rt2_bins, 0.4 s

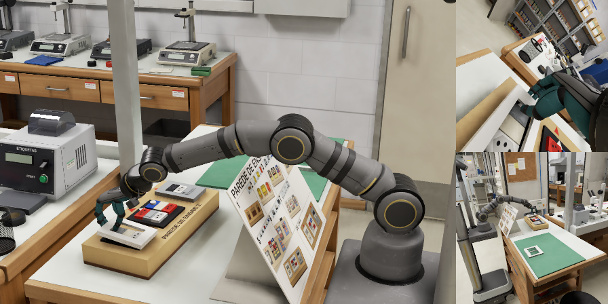R 706 93 86, 12 -3 -99, 99 -6 12, 18, tips 12 25 104, 17 56 105, 3 56 105. Base. Camera 18 1205 793, 31 -87 -38, -94 -33 0

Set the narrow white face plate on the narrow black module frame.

0 128 128 127 126 125 127 244 128 128 128 128 128 128 128 128 128 128 128 128
